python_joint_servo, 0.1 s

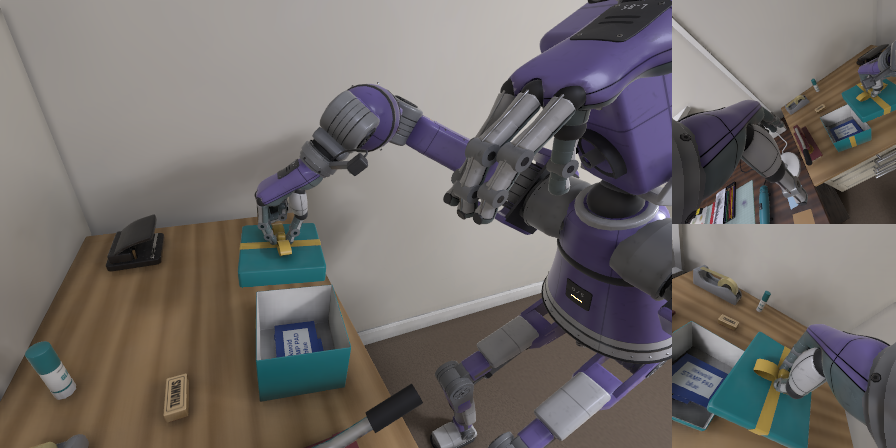R joints 151 42 -100 91 76 -78 61, 637 -191 166, 0 0 -100, 98 -20 0, 3, tips 15 34 124, 16 59 125, 7 45 62, -11 43 56. L joints 163 29 -72 90 90 -108 61, 492 80 368, 0 0 -100, -100 0 0, 96, tips 15 12 123, 21 -106 124, 4 -106 125, -13 -107 122. Torso joints 273. Camera 730 244 465, -35 -78 -52, -93 36 8
right.servo_j([2.637, 0.737, -1.748, 1.593, 1.335, -1.357, 1.072])
right.gripper.move(0.003)
right.move_thumb(0.015, 0.034, 0.124)
right.move_index(0.016, 0.059, 0.125)
right.move_middle(0.007, 0.045, 0.062)
right.move_ring(-0.011, 0.043, 0.056)
left.servo_j([2.844, 0.506, -1.252, 1.566, 1.571, -1.891, 1.062])
left.gripper.move(0.096)
left.move_thumb(0.015, 0.012, 0.123)
left.move_index(0.021, -0.106, 0.124)
left.move_middle(0.004, -0.106, 0.125)
left.move_ring(-0.013, -0.107, 0.122)
torso.move(0.273)

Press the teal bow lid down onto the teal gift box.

right.servo_j([2.617, 0.617, -1.719, 1.572, 1.325, -1.388, 1.152])
right.gripper.move(0.000)
right.move_thumb(0.017, 0.052, 0.118)
right.move_index(0.019, 0.043, 0.118)
right.move_ring(-0.011, 0.043, 0.055)
